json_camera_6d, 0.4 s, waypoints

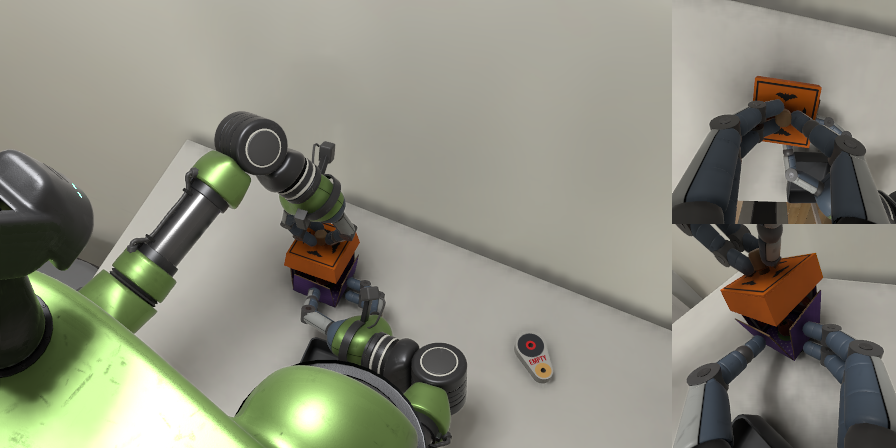R -2 102 1622, -31 -48 82, 95 -8 31, 40, tips 0 -29 145, 12 28 147, -12 28 146. L -21 15 1599, 9 43 90, 93 29 -23, 7, tips 0 15 145, 12 -9 146, -12 -11 146. Base. Camera 1457, 2 -54 -84
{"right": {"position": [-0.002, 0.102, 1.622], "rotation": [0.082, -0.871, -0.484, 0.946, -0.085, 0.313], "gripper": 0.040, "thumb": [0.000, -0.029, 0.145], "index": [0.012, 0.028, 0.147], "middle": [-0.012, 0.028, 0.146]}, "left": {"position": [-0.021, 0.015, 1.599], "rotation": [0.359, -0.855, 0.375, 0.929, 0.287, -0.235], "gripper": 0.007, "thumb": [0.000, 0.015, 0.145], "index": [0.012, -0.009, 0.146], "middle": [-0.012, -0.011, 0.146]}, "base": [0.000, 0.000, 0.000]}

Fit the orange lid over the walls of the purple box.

{"right": {"position": [-0.002, 0.102, 1.622], "rotation": [0.083, -0.871, -0.484, 0.946, -0.085, 0.314], "gripper": 0.042, "thumb": [0.000, -0.030, 0.146], "index": [0.012, 0.029, 0.147], "middle": [-0.012, 0.029, 0.147]}, "left": {"position": [-0.017, 0.025, 1.592], "rotation": [0.359, -0.855, 0.374, 0.929, 0.287, -0.235], "gripper": 0.000, "thumb": [0.000, 0.005, 0.141], "index": [0.012, -0.001, 0.143], "middle": [-0.012, -0.002, 0.142]}, "base": [0.000, 0.000, 0.000]}
